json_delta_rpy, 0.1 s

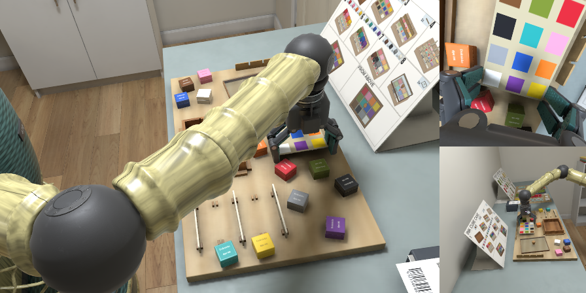R 794 -313 38, -1 0 -100, 98 -19 -1, 108. Camera 499 -866 691, 15 69 -71, 95 -30 -10

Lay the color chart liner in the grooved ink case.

{"arm": {"position": {"x": -1.7, "y": -0.3, "z": 9.2}, "grip": 0.91}}
